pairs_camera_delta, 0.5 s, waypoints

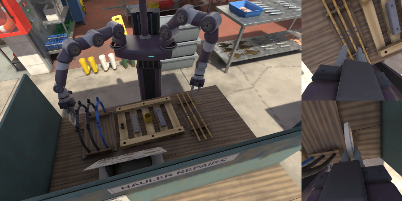R -575 99 1140, 10 83 56, -97 20 -12, 16. L 325 -50 1160, -7 87 49, -93 -24 28, 32. Base. Camera 1033, -5 -66 -75

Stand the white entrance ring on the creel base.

R: position x=+2 y=-181 z=-56 rotation rx=-0.1 ry=+0.2 rz=-0.2 grip=-16 | L: position x=+0 y=+0 z=+0 rotation rx=+0.0 ry=+0.0 rz=+0.0 | base forward=+0 left=+0 turn_left=+0.0
